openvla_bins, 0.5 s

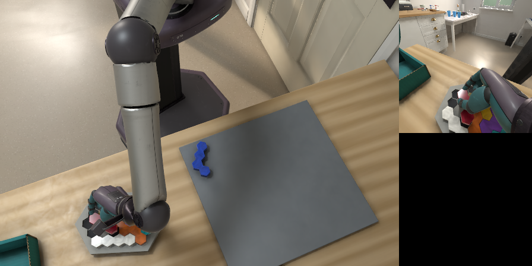R -265 213 987, -45 61 65, -53 -77 35, 13, tips 15 26 125, 16 63 126, 7 45 63, -10 43 56, -22 41 51. Base. Camera 1049, 0 -41 -91

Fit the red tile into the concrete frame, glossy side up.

129 133 133 130 130 127 0 128 128 128 128 128 128 128 128 128 128 128 128 128 128 128 128 128 128
